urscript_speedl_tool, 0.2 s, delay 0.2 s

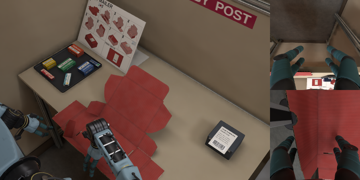R -148 1081 545, -6 100 -7, 68 9 73, 107, tips 19 -62 132, 19 61 132, -19 61 132, -19 -61 132. L -442 1147 763, 34 85 40, -75 -1 66, 59, tips 19 38 131, 19 -38 131, -19 -38 131, -19 37 131. Base. Camera 1919, 0 76 65, 100 0 0

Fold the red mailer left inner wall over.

speedl(in_tool([0.001, 0.009, 0.014, 0.00, 0.00, 0.00]), a=5) # right
rq_move(34) # right
set_thumb([0.000, 0.014, 0.002]) # right
set_index([0.000, -0.014, 0.001]) # right
set_middle([0.000, -0.017, 0.001]) # right
set_ring([0.000, 0.014, 0.001]) # right
speedl(in_tool([-0.031, -0.003, 0.046, 0.01, -0.37, 0.00]), a=5) # left
rq_move(119) # left
set_thumb([0.000, 0.000, 0.000]) # left
set_index([0.000, 0.000, 0.000]) # left
set_middle([0.000, 0.000, 0.000]) # left
set_ring([0.000, 0.000, 0.000]) # left
set_base([0.000, 0.000, 0.00])
